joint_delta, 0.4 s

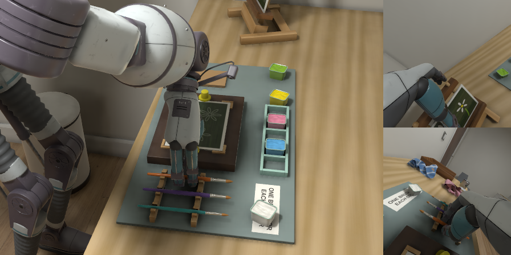R joints 110 35 -124 113 -118 104 -13, 594 -241 36, 4 -16 -99, 13 -98 17, 4, tips 21 44 153, 34 68 154, 9 69 154. L joints 35 44 11 116 45 -93 11, 636 472 222, 0 0 -100, -100 0 0, 119, tips 21 13 152, 30 -130 154, 6 -130 154. Torso joints 492. Camera 833 -976 781, -23 74 -63, 96 29 -1

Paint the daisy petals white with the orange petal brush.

R505502502505504504499496t502516494i498491497m499492496
